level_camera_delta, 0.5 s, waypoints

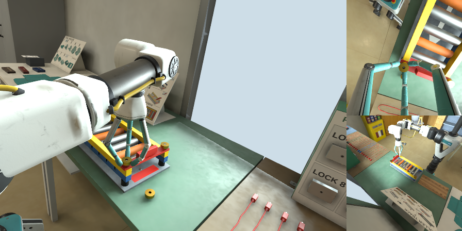R -79 358 474, 0 100 0, 77 0 64, 26, tips 0 -21 199, 17 10 200, -15 10 200. Base. Camera 453, 6 38 92, 99 -16 0

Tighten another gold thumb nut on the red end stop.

R499500500501643500482t500516496i484490494m515488493 B500500500
